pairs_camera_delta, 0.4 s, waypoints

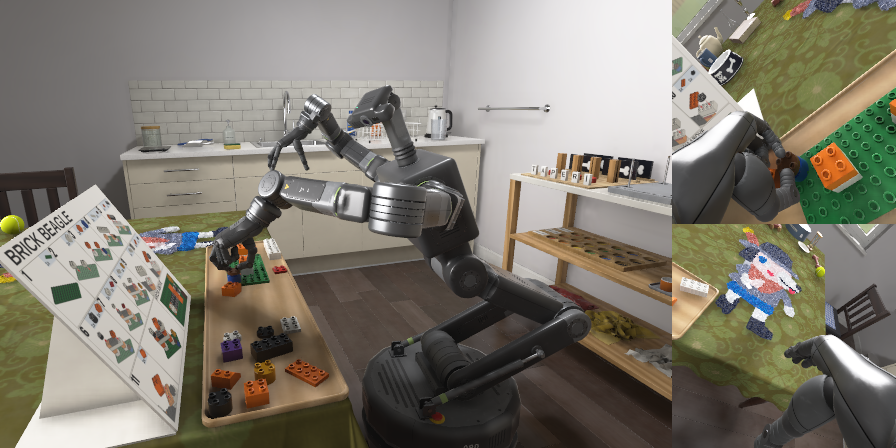R -159 -192 1430, 2 96 27, -99 6 -12, 96, tips 15 -12 123, 21 106 124, 4 106 125, -13 107 122, -28 104 102. L -238 111 974, -3 97 26, 97 -3 23, 8, tips 18 -30 107, 18 -61 109, 7 -45 63, -10 -43 56, -22 -42 51. Base. Camera 403, -2 -96 -27

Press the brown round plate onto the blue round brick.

R: position x=+0 y=+0 z=+0 rotation rx=+0.0 ry=+0.0 rz=+0.1 | L: position x=-2 y=+2 z=+1 rotation rx=+0.0 ry=+0.0 rz=-0.1 grip=-8 thumb thumb_x=-1 thumb_y=-6 thumb_z=-3 index index_x=+2 index_y=+10 index_z=-5 middle middle_x=+0 middle_y=+0 middle_z=+0 ring ring_x=+0 ring_y=+0 ring_z=+0 little little_x=+1 little_y=+1 little_z=+1 | base forward=+0 left=+0 turn_left=+0.0
